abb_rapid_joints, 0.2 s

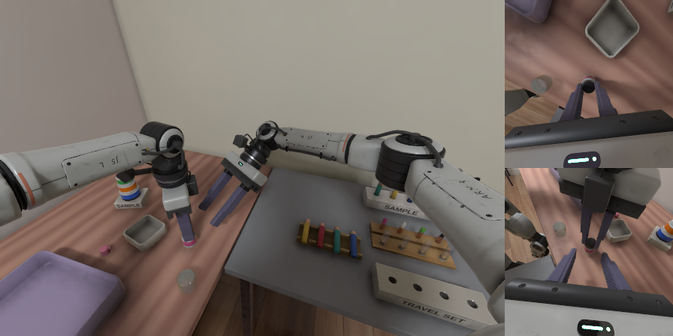R joints 83 37 -92 62 -42 73 -87, 549 -107 73, -14 75 -65, 98 19 1, 58. L joints 97 -6 -107 52 -74 80 -40, 541 -43 47, 0 -1 -100, 100 -9 0, 27. Torso joints 296. Base. Camera 149 -38 483, 74 -36 -56, -43 -90 0
T_ROB_R: MoveAbsJ [82.6,36.6,-92.2,61.7,-41.7,73.1,-87.3], vmax, fine, tool0;
T_ROB_R: g_MoveTo 57.7;
T_ROB_L: MoveAbsJ [96.5,-5.5,-106.9,51.9,-73.5,80.0,-40.1], vmax, fine, tool0;
T_ROB_L: g_MoveTo 27.2;
Set_torso [296.0];
Set_base [0.0,0.0,0.0];

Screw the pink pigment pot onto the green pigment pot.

T_ROB_R: MoveAbsJ [82.6,36.4,-92.2,61.4,-41.7,73.2,-87.4], vmax, fine, tool0;
T_ROB_L: MoveAbsJ [95.0,-5.7,-105.4,51.1,-75.7,80.7,-68.4], vmax, fine, tool0;
T_ROB_L: g_MoveTo 0.5;
